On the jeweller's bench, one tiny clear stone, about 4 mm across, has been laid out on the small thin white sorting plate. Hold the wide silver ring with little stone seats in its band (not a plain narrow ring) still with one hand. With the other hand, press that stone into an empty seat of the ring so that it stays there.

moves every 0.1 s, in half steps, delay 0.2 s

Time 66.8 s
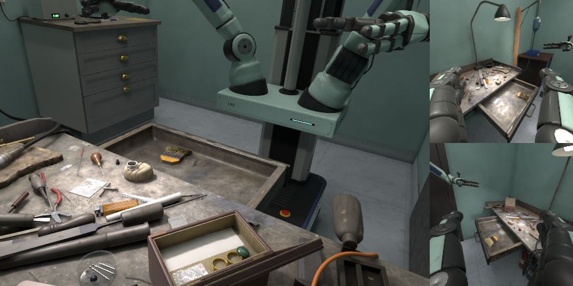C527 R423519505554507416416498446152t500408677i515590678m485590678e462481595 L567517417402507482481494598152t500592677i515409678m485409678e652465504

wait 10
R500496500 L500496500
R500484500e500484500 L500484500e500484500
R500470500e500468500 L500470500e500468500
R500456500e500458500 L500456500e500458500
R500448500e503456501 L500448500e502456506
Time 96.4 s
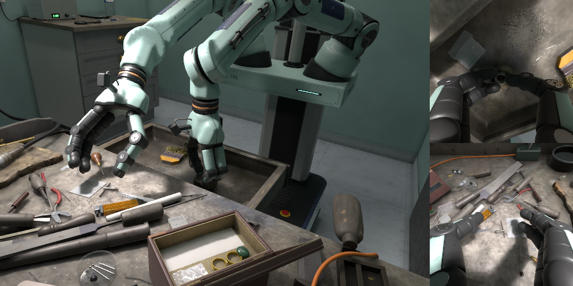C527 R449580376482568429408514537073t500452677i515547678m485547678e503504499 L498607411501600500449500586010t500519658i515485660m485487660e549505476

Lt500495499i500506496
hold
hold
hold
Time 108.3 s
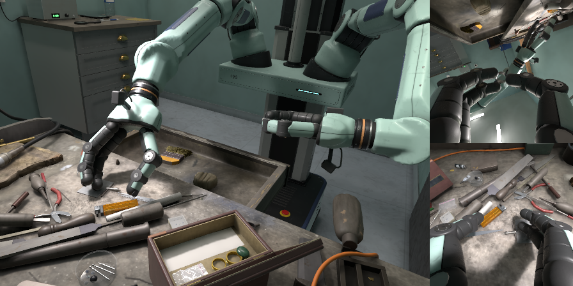C527 R456586371481568429408513537073t500452677i515547678m485547678e506512497 L530564401407508536463473411010t500519659i515485660m485488660e618501440

Rm500499500
R502500499t500504494i500496495m500496494
R502496499t500505493i500495494m500495493
R500488500t500505493i500495493m500496493
R500484500t500505492i500496492m500496492
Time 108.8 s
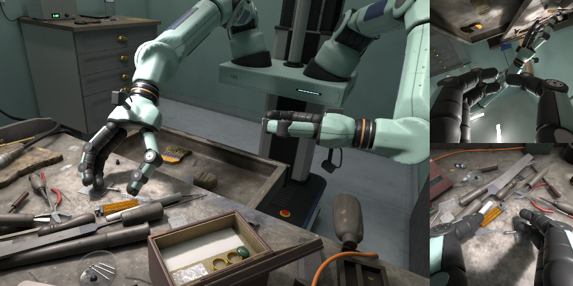C527 R456586371482568429408514537065t500456672i515543674m485542674e506512497 L530564401407508536463473411010t500519659i515485660m485488660e618501440

R506488498501498502500t500504493i500496493m500496493
R511492496501496504500i500496493m500496493
R512494493502496506500t500501497i500495493m500496494
R511496494504496505500t500501498i500496495m500496496
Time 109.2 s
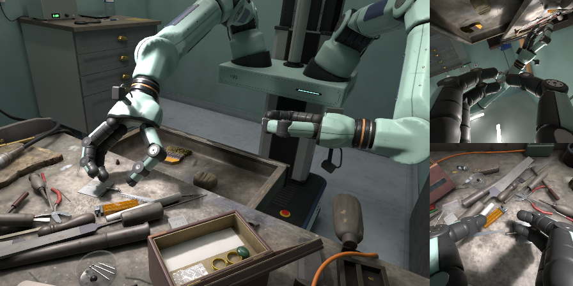C527 R458583370482568429407512535052t500461663i515537664m485536664e507511497 L530564401407508536463473411010t500519659i515485660m485488660e618501440

R513498495504496505500t500502497i500496497m500496497
R513498495502496506500t500503496i500496499m500496499
R513496495502496506500t500503498i500495500m500496500
R512500493502496506500t500504499i500495500m500495500
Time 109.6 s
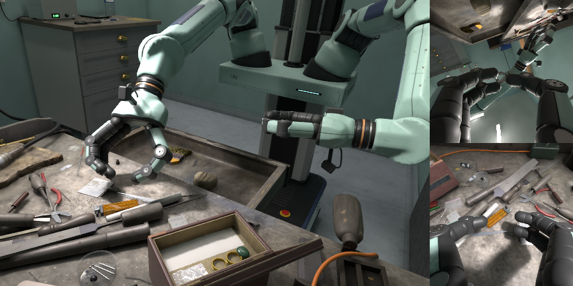C527 R460583369481569430406508533046t500463660i515532660m485532660e509512496 L530564401407508536463473411010t500519659i515485660m485488660e618501440

R512502493502496506500i500495500m500495500
R513504495504496505500t500503500i500495500m500495500
R513502495503496503500t500504500i500495500m500495500
R513504495501498504500t500505500i500495500m500495500
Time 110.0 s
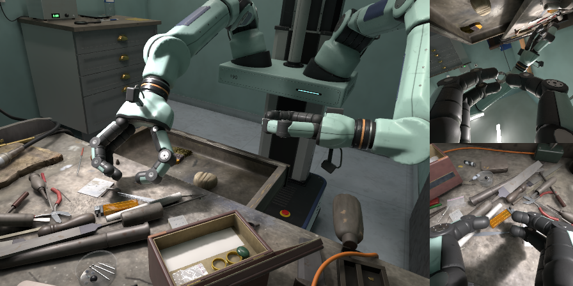C527 R463583368481570431405503530035t500468659i515526660m485526660e511514495 L530564401407508536463473411010t500519659i515485660m485488660e618501440

R509504496t500505500i500495500m500495500
R505504496t500505500i500495500m500495500
Rt500504500i500495500m500495500
R500502500t500504500i500495500m500495500
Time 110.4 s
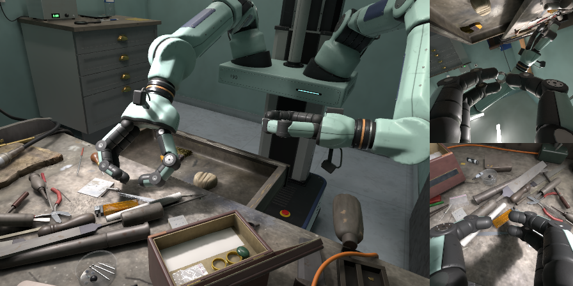C527 R465584367480570431405502530025t500473659i515520660m485521660e512516495 L530564401407508536463473411010t500519659i515485660m485488660e618501440

Rt500504500i500495500m500495500
Rt500505500i500495500m500495500
Rt500505500i500495500m500495500
Rt500505500i500495500m500495500
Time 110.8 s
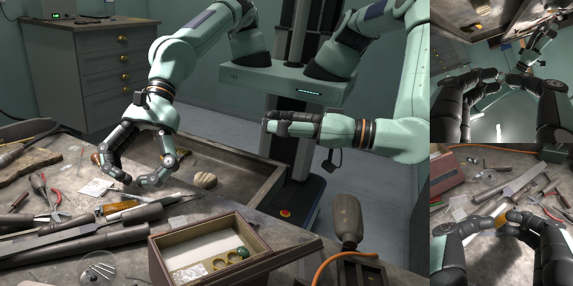C527 R465584367480570431405502530012t500479659i515514660m485514660e512516495 L530564401407508536463473411010t500519659i515485660m485488660e618501440

Rt500505500i500495500m500495500
Rt500505500i500495500m500495500
Rt500505500
Rt500505499
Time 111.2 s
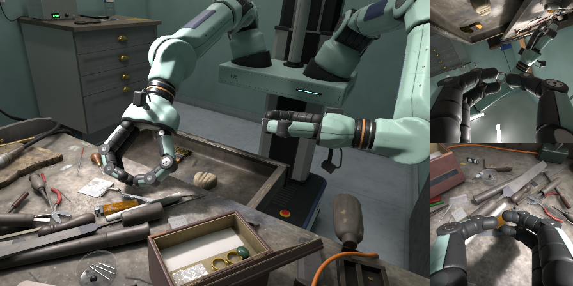C527 R465584367480570431405502530002t500484659i515509660m485509660e512516495 L530564401407508536463473411010t500519659i515485660m485488660e618501440

Rt500505499
Rm500501502
Rm500506503
Rt500501500m500506503
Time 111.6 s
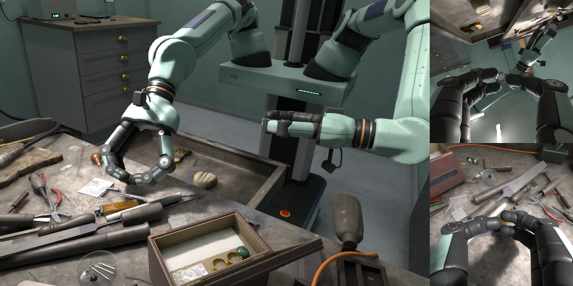C527 R465584367480570431405502530000t500490659i515507660m485507661e512516495 L530564401407508536463473411010t500519659i515485660m485488660e618501440

Rm500506503
Rm500506503
Rm500506503
Rm500506503
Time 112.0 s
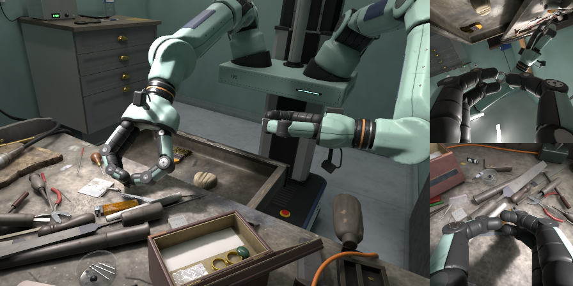C527 R465584367480570431405502530000t500491659i515507660m485514665e512516495 L530564401407508536463473411010t500519659i515485660m485488660e618501440

Rm500506503
Rm500506502
Rm500506502
Rm500506502
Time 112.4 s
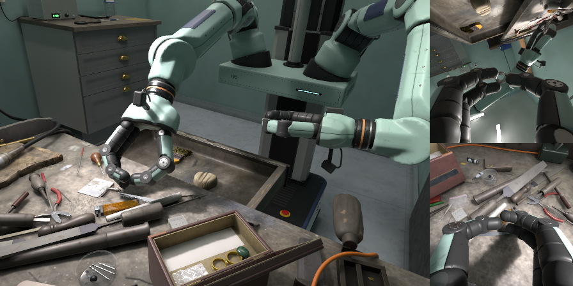C527 R465584367480570431405502530001t500491659i515507660m485522668e512516495 L530564401407508536463473411010t500519659i515485660m485488660e618501440

Rm500507502
Rm500507502
Rm500507502
Rm500507502
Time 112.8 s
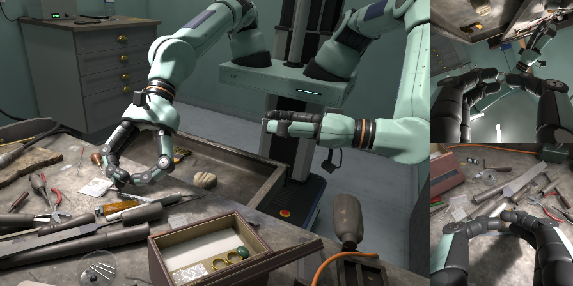C527 R465584367480570431405502530005t500491659i515507660m485529670e512516495 L530564401407508536463473411010t500519659i515485660m485488660e618501440

Rm500507502
Rm500507501
Rm500507501
Rm500507501
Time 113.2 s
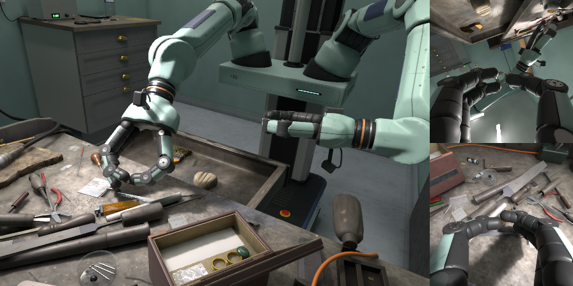C527 R465584367480570431405502530009t500491659i515507660m485537673e512516495 L530564401407508536463473411010t500519659i515485660m485488660e618501440

Rm500507501
Rm500506501
hold
Rm500503501
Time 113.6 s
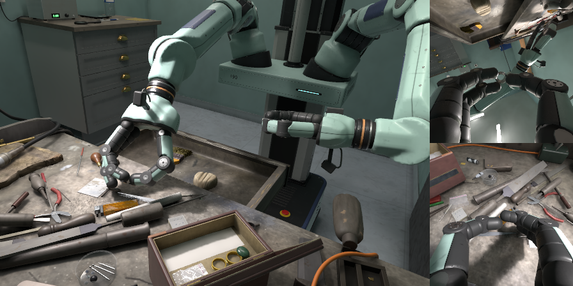C527 R465584367480570431405502530013t500491659i515507660m485546674e512516495 L530564401407508536463473411010t500519659i515485660m485488660e618501440

Rm500503501
hold
Rm500503501
hold
Rm500502501
Rm500502501
Rm500502501
Rm500502501
Rm500502501
Rm500503501
hold
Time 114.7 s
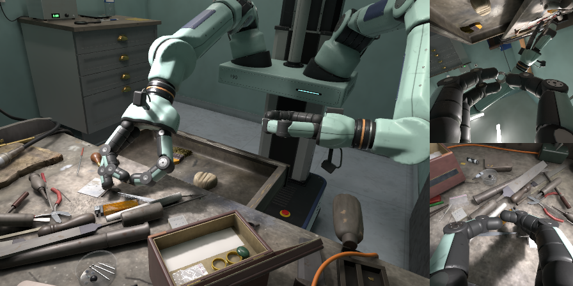C527 R465584367480570431405502530019t500491659i515507660m485557678e512516495 L530564401407508536463473411010t500519659i515485660m485488660e618501440

Rm500503501
Rm500503501
hold
Rm500503501
hold
Rm500503501
Rm500503500
Rm500503500
Rm500503500
hold
Rm500502501
Rm500502501
Rm500502500
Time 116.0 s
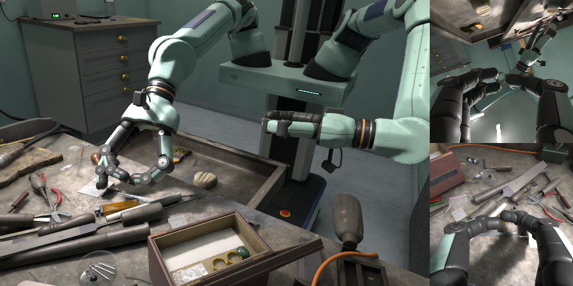C527 R465584367480570431405502530024t500491659i515507660m485567680e512516495 L530564401407508536463473411010t500519659i515485660m485488660e618501440

Rm500503500
Rm500503500
hold
Rm500502500
Rm500502500
Rm500502500
Rm500502500
Rm500502500
Rm500502500
Rm500502500
Rm500502500
Rm500502500
Rm500502500 Lt500496498i500505497m500501500
Rm500502500
Rm500502500
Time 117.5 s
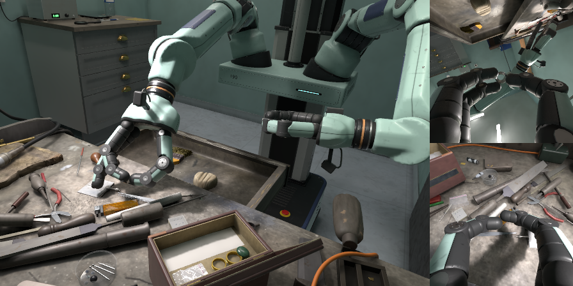C527 R465584367480570431405502530027t500491659i515507660m485574680e512516495 L530564401407508536463473411010t500519659i515485660m485488660e618501440

Rm500502500
Rm500502500
Rm500502500
Rm500502500
Rm500502500
Rm500502500
Rm500502500
